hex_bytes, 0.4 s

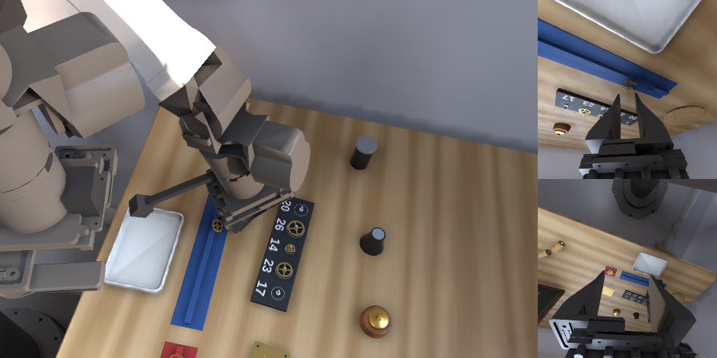R -191 410 180, 3 100 1, -8 -1 100, 75. L 3 610 329, 30 95 9, -37 3 93, 25. Camera 633, 8 83 55, 100 -9 0

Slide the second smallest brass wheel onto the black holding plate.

8008008008008008000007F68037DA90277AB58AB6
